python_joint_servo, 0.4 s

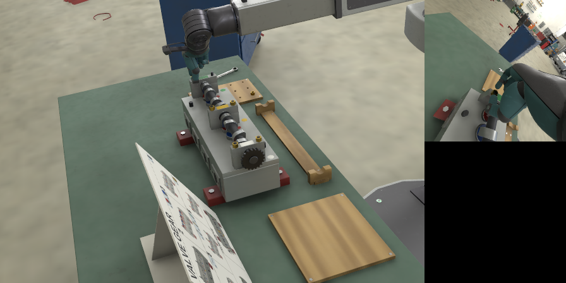R joints 7 87 232 -37 -87 90, 759 -199 147, -1 0 -100, -9 -100 0, 2, tips 18 31 104, 19 64 105, 7 33 77, -8 28 70, -17 29 61. Torso joints 711. Base. Camera 1052 1185 850, -19 -81 -55, -95 30 -12
arm.servo_j([0.124, 1.517, 0.232, -0.646, -1.513, 1.573])
arm.gripper.move(0.002)
arm.move_thumb(0.018, 0.031, 0.104)
arm.move_index(0.019, 0.064, 0.105)
arm.move_middle(0.007, 0.033, 0.077)
arm.move_ring(-0.008, 0.028, 0.070)
arm.move_little(-0.017, 0.029, 0.061)
torso.move(0.711)
base.move(0.000, 0.000, 0.000)

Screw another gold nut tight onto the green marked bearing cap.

arm.servo_j([0.214, 1.511, 0.156, -0.401, -0.986, 0.705])
arm.gripper.move(0.003)
arm.move_thumb(0.017, 0.031, 0.104)
arm.move_middle(0.006, 0.036, 0.085)
arm.move_ring(-0.009, 0.031, 0.076)
arm.move_little(-0.018, 0.032, 0.070)
